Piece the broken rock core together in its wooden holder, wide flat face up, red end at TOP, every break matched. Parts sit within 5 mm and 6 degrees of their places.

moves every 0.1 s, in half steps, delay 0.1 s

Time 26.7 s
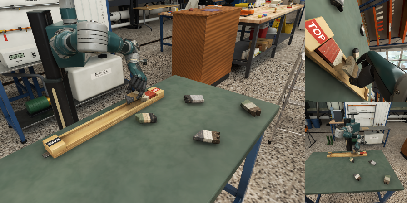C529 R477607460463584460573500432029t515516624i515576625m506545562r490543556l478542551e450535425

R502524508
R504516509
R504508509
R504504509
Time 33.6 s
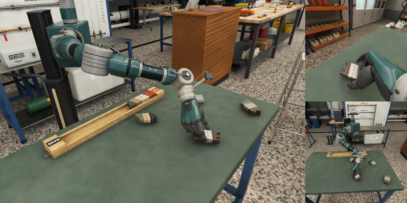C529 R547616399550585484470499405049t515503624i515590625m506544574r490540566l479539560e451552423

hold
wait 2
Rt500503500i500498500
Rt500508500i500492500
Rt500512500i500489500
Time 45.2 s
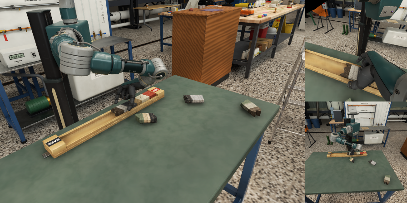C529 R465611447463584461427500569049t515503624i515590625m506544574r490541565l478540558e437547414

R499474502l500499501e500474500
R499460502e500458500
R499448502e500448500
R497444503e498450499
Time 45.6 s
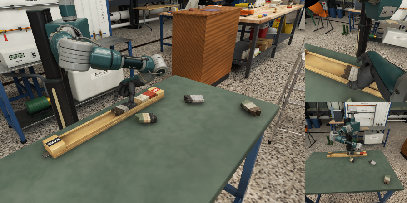C529 R465606447463584461427500569049t515503624i515590625m506544574r490540566l478539559e437542414

R499446502e498452499
R499454502e500454500
R499470502e502464501
R499486502e500480500
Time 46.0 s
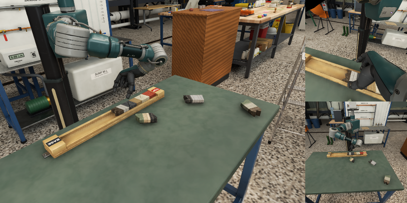C529 R465595448463584461427500569049t515503624i515590625m506544574r490540566l478539559e437530414

hold
hold
R496498501
B503502497
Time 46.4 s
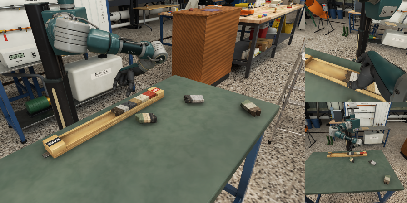C529 R465594448463584461427500569049t515503624i515590625m506544574r490540566l478539559e438530414

B511505491
B523510482
B534515474
B542520467
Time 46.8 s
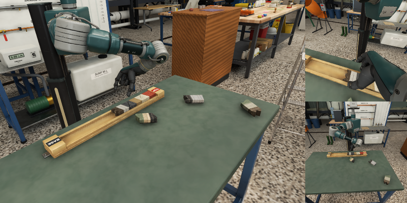C529 R468594447461584463431500572049t515503624i515590625m506544574r490540566l478539559e440530415

B548522463
B551523460
B552523459
B549522460
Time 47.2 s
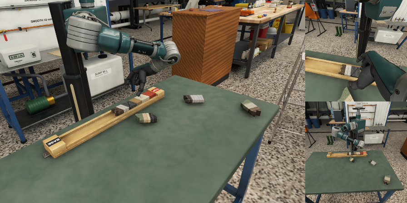C529 R479594448458584467438500578049t515503624i515590625m506544574r490540566l478539559e446530418

B544520464
R497498503 B537516470
B528512477
B517508486
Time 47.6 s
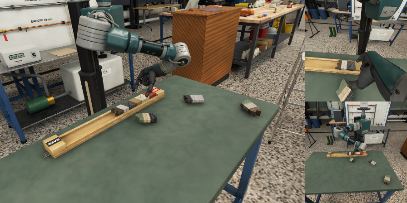C529 R488594447454584471446500584049t515503624i515590625m506544574r490540566l478539559e452530420

hold
hold
hold
hold
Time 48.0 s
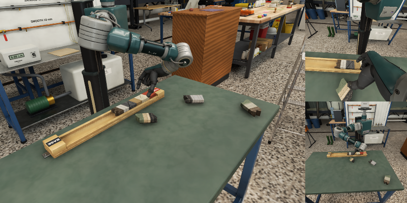C529 R488594446454584472447500585049t515503624i515590625m506544574r490540566l478539559e453530421

hold
hold
hold
hold
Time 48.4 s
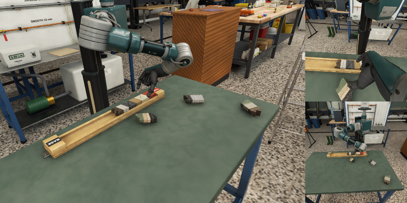C529 R489594446454584472447500585049t515503624i515590625m506544574r490540566l478539559e454530421

R500498502
R513498501501506498500
R525498500502514493500
R535498500502518491500
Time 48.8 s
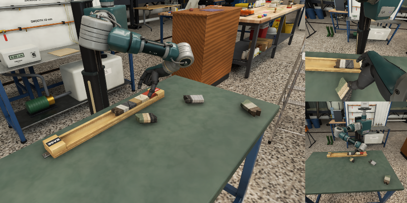C529 R492594446455586475452500587049t515503624i515590625m506544574r490540566l478539559e455530421

R543498498504520491500
R553498497505526488500
R561498496504530485500
R565496495504532483500e515498504
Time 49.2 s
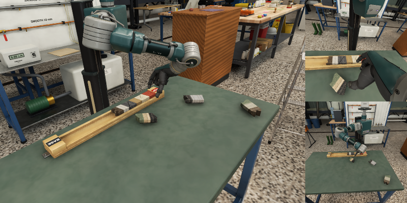C529 R501594446457589484466500594049t515503624i515590625m506544574r490540566l478539559e457530422

R567496496504534483500e514496505
R567496496502534483500e514500505
R567498496502534481500e515500504
R567498496500534482500e509502504
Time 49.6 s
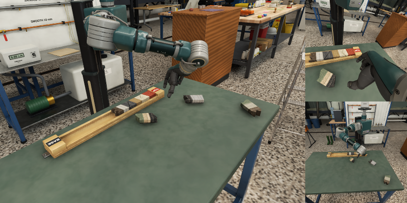C529 R516593445466594496489500599049t515503624i515590625m506544574r490540566l478539559e460530423

R565496497500534482500e513504503
R565498497498534482500e511502503
R567498498498534482500
R565498499496534483500
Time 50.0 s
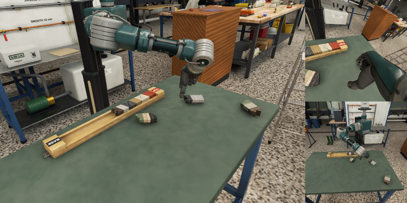C529 R531593444478597503514500599049t515503624i515590625m506544574r490540566l478539559e463530423

R565498499496534483500
R565496499493534481500
R565498499493532481500
R566496500492532483500e516494506
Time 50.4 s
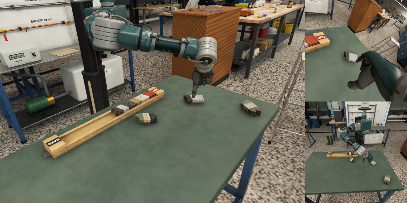C529 R546593443491600503538500592049t515503624i515590625m506544574r490540566l478539559e465530424

R566498500492534483500e514490507
R568496502490534484500
R566498500488534484500
R568496500488534484500
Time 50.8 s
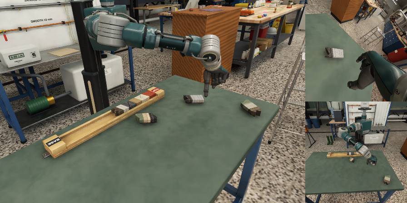C529 R561593442502600498559500581049t515503624i515590625m506544574r490540566l478539559e468529425

R566498502488534486500
R566498502487534487500e538484520
R568498502485534487500e541478525
R568502502485534487500e549476531
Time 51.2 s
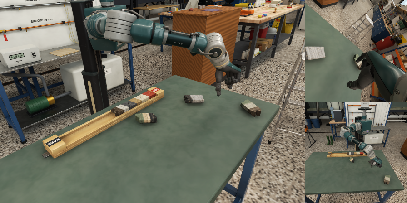C529 R575593441509599488577500563049t515503624i515590625m506544574r490540566l478539559e474526428

R568508502485534489500e556488536
R568516502484534492500e557502540
R566524502484534492500e560512543
R562526501484530494500e560522545
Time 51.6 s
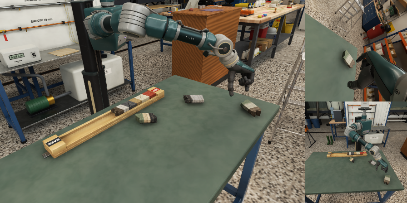C529 R591595440511596475591500542049t515503624i515590625m506544574r490540566l478539559e484523436

R554526501485526496500e554528545
R542520502488522495500e546532536
R530514503491516496500e534528529
R513506501e521516518
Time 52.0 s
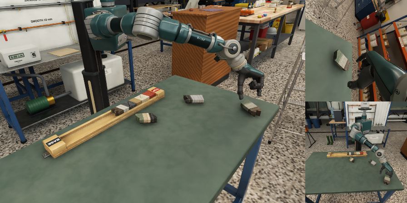C529 R602600440509593466597500526049t515503624i515590625m506544574r490540566l478539559e495527444

R502502501498504499500
hold
R497500503
hold
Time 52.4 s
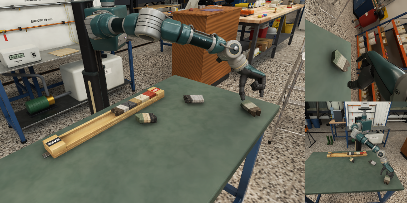C529 R603600440509593464597500523049t515503624i515590625m506544574r490540566l478539559e497528446

hold
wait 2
R495498503
hold
hold
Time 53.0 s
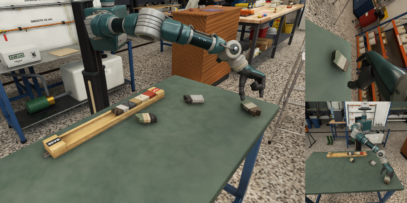C529 R603601440509593464597500523049t515503624i515590625m506544574r490540566l478539559e497528446

hold
R501510514
R508524523
R516536531e524536523
R519540535e525544525
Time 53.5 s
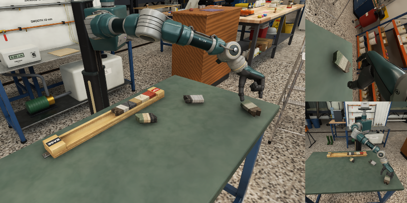C529 R603603441509593464597500523049t515503624i515590625m506544574r490540566l478539559e498530447

R513542530498502500500e520542524
R507536521e520534522
R503530512500500500500e514528517
R498528507
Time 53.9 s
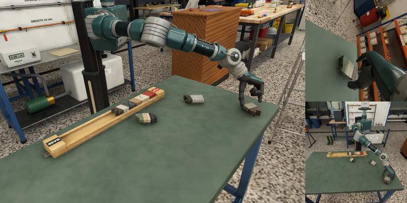C529 R607611447508593463598500522049t515503624i515590625m506544574r490540566l478539559e503537452

R497520503
R497512503
R497506505
hold
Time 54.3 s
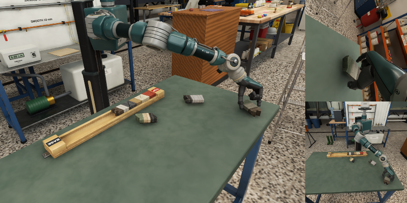C529 R607616447508593464597500522049t515503624i515590625m506544574r490540566l478539559e503540453

hold
hold
Rt500506500i500493500
Rt500512500i500488500
Rt500512500i500487500
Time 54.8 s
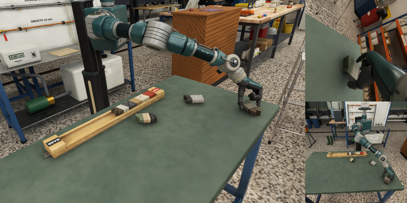C529 R607617447508593464597500523045t515506624i515587625m506544574r490540566l478539559e504540453

Rt500511500i500495500
Rt500503500i500495500
Rt500497500i500499500
Rt501502500i501494500
Rt501509499i501489499m500500497r500500497l501500497
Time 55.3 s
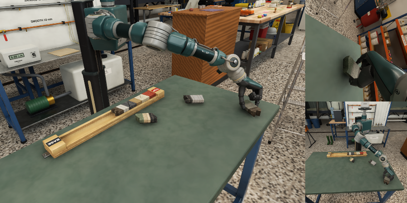C529 R607617447508593464597500523032t515514624i515578625m506544574r490540566l478539559e504540453

Rt501514498i501486498
Rm500500497
R497490503t501515498i502485497m500500497r500500497l501501497
R499474502m500500497
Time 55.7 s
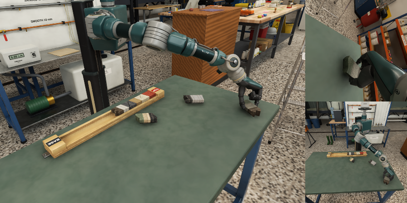C529 R607617447508593464597500523029t515516624i515576625m506544571r490540563l479539557e504540453

R497452503m500500497r500500497
R493432504t500515498m500500497r500501497l500500498
R471426501500492500500e474454467
R438434499500478500500m500500497r500501497l500500498e442450438
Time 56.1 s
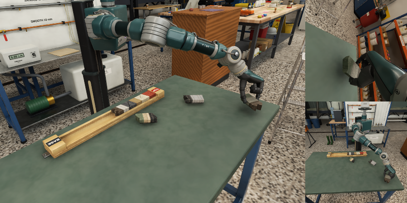C529 R607607447508593464597500523029t515516624i516575625m506544567r490540559l479540554e502535451

R408456496500468500500e417464419
R391480493500462500500t501515498m500500497r500501498l500501498e404482418
R387494494500460500500e400498426
R388498496500460502500e398510434
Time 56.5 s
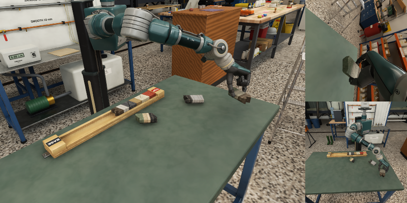C529 R588599446517593466589500545029t515516624i516575625m506544564r490541557l478540552e486527436

R388498498500460502500m500501499r500501499l500501500e396518443
R388500496502460501500e394520452
R387500494502460500500
R387498494500460500500
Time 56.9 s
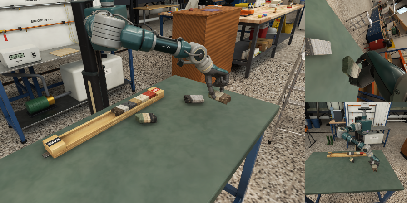C529 R566599445526593473573500568030t515516624i516575625m506545562r490542556l478542551e464529424

R387498494500460502500
R388498496500460502500
R390500496500458502500
R389500494500458502500
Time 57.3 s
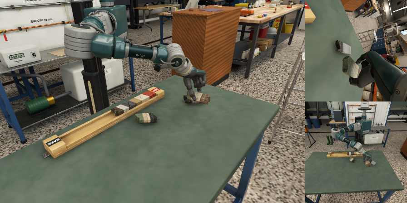C529 R543599444533592481551500586030t515516624i516575625m506545562r490542556l478542551e442535419

R389500494500460502500
R389498494500460502500
R389498494500460502500
R389498494500460502500
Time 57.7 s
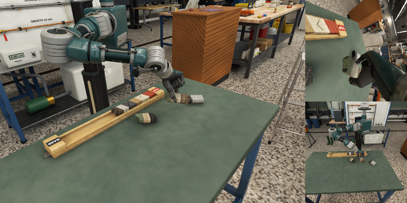C529 R521599442537593490524500597030t515516624i516575625m506545562r490542556l478542551e423538419

R389500492500460502500
R389500492502460501500e430514523
R389498494502458501500e434518524
R389498494500458502500
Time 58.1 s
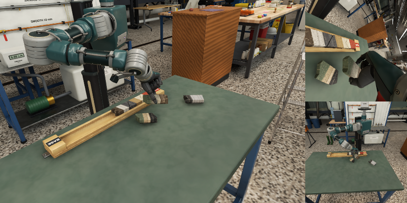C529 R498599441538592502496500600030t515516624i516575625m506545562r490542556l478542551e407540423

R389500494500460502500
R389500494500460502500
R391498493500460502500
R391498493500460502500e450506531
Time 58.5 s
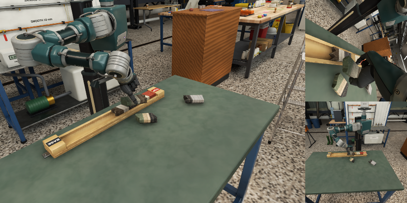C529 R476599440536592512468500595030t515516624i516575625m506545562r490542556l478542551e394542429

R391498493500460502500e447510536
R391500493500460502500
R398500494500462502500
R408502496499466502500e462478530
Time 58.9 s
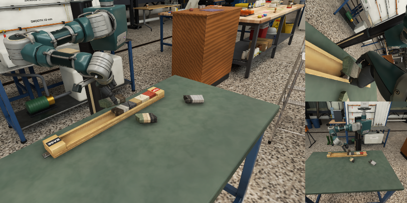C529 R451600438531592523440500580030t515516624i516575625m506545562r490542556l478542551e380544439

R427500495499472502500e472464521
R446500497500478502500e484458510
R467498498500486502500e495468505
R485498499
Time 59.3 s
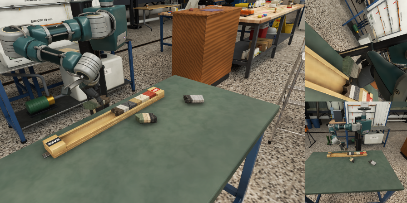C529 R439600438527592527429501570030t515516624i516575625m506545562r490542556l478542551e376538442

hold
hold
hold
hold
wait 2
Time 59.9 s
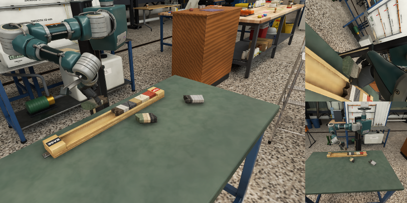C529 R438600438526593527428500569030t515516624i516575625m506545562r490542556l478542551e376536442

R504498501
hold
hold
hold
R515510492
